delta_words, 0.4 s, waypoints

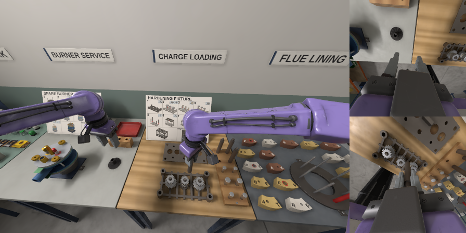R 67 442 258, 1 100 0, 75 -1 66, 19. L -283 416 324, 0 100 0, 98 0 -19, 47. Base. Camera 1483, 0 63 78, 100 0 0

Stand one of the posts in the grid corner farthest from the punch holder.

R left 121 down 14 near 60 tipaway 0 close 19 L right 0 tipaway 0 B500500500
